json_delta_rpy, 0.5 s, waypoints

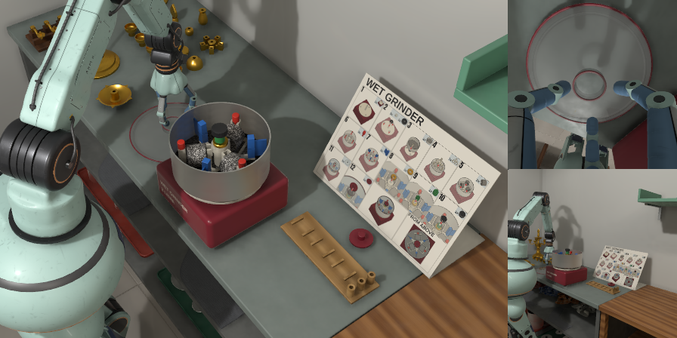R 426 262 85, 0 0 -100, 5 -100 0, 64, tips 0 -40 147, 34 20 147, -34 20 147. Base. Camera -258 -1009 1365, 41 55 -73, 80 -60 0

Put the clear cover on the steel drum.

{"arm": {"position": {"x": -0.8, "y": 5.3, "z": -43.4}, "thumb": {"thumb_x": 0.0, "thumb_y": -0.8, "thumb_z": -0.5}, "index": {"index_x": 0.3, "index_y": 0.3, "index_z": 0.1}, "middle": {"middle_x": -0.3, "middle_y": 0.3, "middle_z": 0.1}}}
